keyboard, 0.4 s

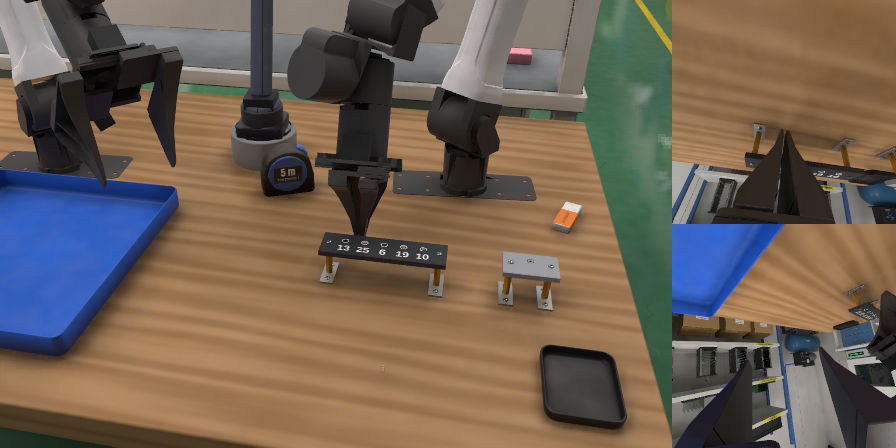R -215 333 624, 47 61 -64, 79 3 62, 75. L 28 437 651, -8 89 -46, 98 -1 -20, 3. Camera 469, 0 55 84, 100 0 0

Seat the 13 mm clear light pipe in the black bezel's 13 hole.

L> a4 r5 s11 x1
